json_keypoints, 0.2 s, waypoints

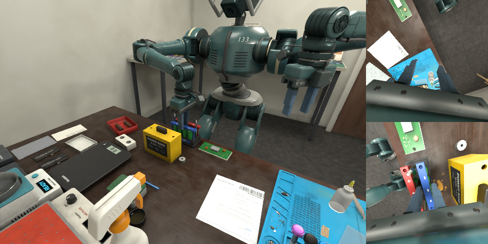R 436 -33 81, 0 0 -100, 100 -1 0, 23. L 403 324 231, 0 0 -100, -76 65 0, 50. Base. Camera 950 316 436, -72 -49 -48, -57 82 0
{"right": {"points": [436.1, -32.9, 201.5, 414.7, -33.2, 81.5, 457.6, -33.4, 81.5]}, "left": {"points": [403.2, 324.2, 351.4, 376.2, 346.8, 231.3, 429.5, 300.7, 231.4]}, "base": [0.0, 0.0, 0.000]}

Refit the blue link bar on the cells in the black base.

{"right": {"points": [436.3, -33.9, 201.6, 414.0, -33.7, 81.7, 457.9, -33.5, 81.6]}, "left": {"points": [403.2, 323.2, 351.6, 376.0, 346.0, 231.7, 429.7, 300.4, 231.5]}, "base": [0.1, 0.0, 0.000]}
